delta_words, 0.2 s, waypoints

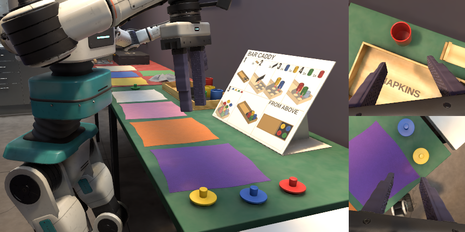R 43 163 642, 12 99 -7, -54 0 -84, 51. L 134 217 1643, 27 92 30, 74 0 -67, 80. Base. Camera 361, 0 29 96, 100 -1 0

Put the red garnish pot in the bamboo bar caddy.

R right 0 L right 22 down 17 away 31 tipaway 1 tipright 1 close 3
